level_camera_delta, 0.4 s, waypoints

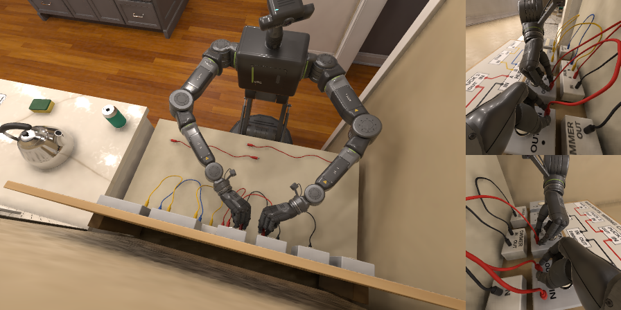R -6 874 103, 1 60 -80, 85 -42 -31, 5, tips 13 33 125, 16 60 126, 7 45 63, -10 43 56, -22 42 51. L 79 872 83, -40 59 -70, 89 42 -15, 4, tips 14 -33 124, 15 -60 127, 7 -45 63, -10 -43 56, -22 -42 51. Base. Camera 1013, -4 91 41, 100 4 0

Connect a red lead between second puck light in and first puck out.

R501499501500500500505t502497500i499505499m500499507r500498505l501498505 L500500501500500500507t501504500i500495499m500500506r501503505l500502504 B500500500
